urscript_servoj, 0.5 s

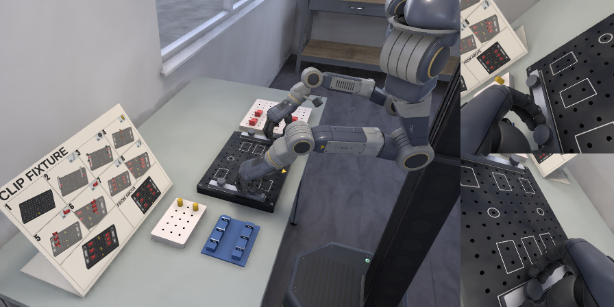R joints -3 -7 -11 105 14 -65 -26, 387 -64 34, -1 -1 -100, 79 62 -1, 29, tips 15 25 124, 23 69 126, 6 69 125, -10 40 64, -22 40 57. L joints 55 -21 -35 111 -2 -59 -15, 388 239 33, -1 -1 -100, -99 -17 1, 28, tips 15 -25 124, 24 -68 125, 6 -68 125, -10 -40 64, -22 -39 58. Torso joints 725. Base. Camera 196 962 709, 28 -76 -59, -94 -35 1
servoj([-0.0595, -0.1284, -0.1950, 1.8405, 0.2443, -1.1345, -0.4584]) # right
rq_move(178) # right
set_thumb([0.015, 0.025, 0.124]) # right
set_index([0.023, 0.069, 0.126]) # right
set_middle([0.006, 0.069, 0.125]) # right
set_ring([-0.010, 0.040, 0.064]) # right
set_little([-0.022, 0.040, 0.057]) # right
servoj([0.9662, -0.3630, -0.6147, 1.9430, -0.0424, -1.0220, -0.2694]) # left
rq_move(181) # left
set_thumb([0.015, -0.025, 0.124]) # left
set_index([0.024, -0.068, 0.125]) # left
set_middle([0.006, -0.068, 0.125]) # left
set_ring([-0.010, -0.040, 0.064]) # left
set_little([-0.022, -0.039, 0.058]) # left
set_torso([0.725])
set_base([0.000, 0.000, 0.0000])

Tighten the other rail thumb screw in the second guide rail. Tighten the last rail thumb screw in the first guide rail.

servoj([-0.0097, 0.2069, -0.1157, 1.5177, 0.6701, -1.6804, -1.4593]) # right
rq_move(182) # right
set_index([0.023, 0.067, 0.126]) # right
set_middle([0.006, 0.068, 0.125]) # right
set_ring([-0.010, 0.040, 0.066]) # right
set_little([-0.021, 0.039, 0.060]) # right
servoj([1.4970, -0.6182, -1.2165, 1.7698, -1.0879, -1.1278, 0.9556]) # left
rq_move(182) # left
set_ring([-0.010, -0.040, 0.066]) # left
set_little([-0.021, -0.039, 0.059]) # left
